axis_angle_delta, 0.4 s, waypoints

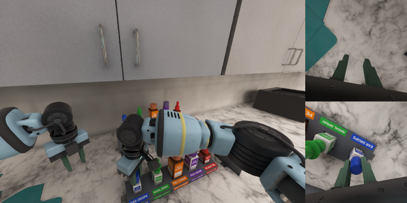R 452 60 87, 0 0 -100, -88 47 0, 23. L 482 292 118, 1 0 -100, 78 -62 1, 34. Base. Camera 198 0 474, 94 0 -34, 0 -100 0

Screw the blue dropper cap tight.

right position: 0.0 0.0 0.0; rotation: 0.00 0.00 -1.00 22.2; gripper: 1.8
left position: 0.0 0.0 0.0
base: 0.0 0.0 0.0
